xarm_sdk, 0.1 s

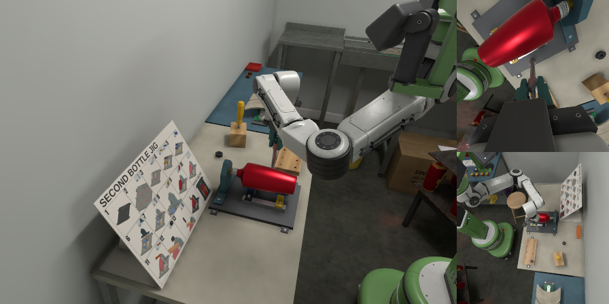R 709 -26 185, 0 0 -100, 95 -31 0, 21. Base. Camera 616 934 797, 22 -79 -57, -96 -29 4
arm.set_servo_cartesian([708.5, -25.7, 184.9, 179.9, 0.1, 72.0])
arm.set_gripper_position(189)
base.move(0.0, 0.0, 0.0)

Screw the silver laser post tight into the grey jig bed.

arm.set_servo_cartesian([708.9, -25.7, 185.6, 179.9, 0.2, 44.5])
arm.set_gripper_position(0)
